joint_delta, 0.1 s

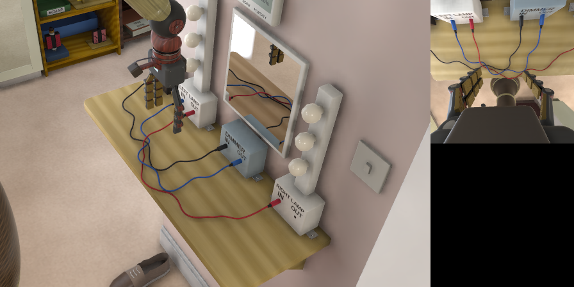R joints 18 23 28 90 1 39 0, 591 -181 1087, 1 0 -100, -32 -95 -1, 100. Torso joints 412. Base. Camera -221 -862 1990, 61 40 -68, 60 -80 8

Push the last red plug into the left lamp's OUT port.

done
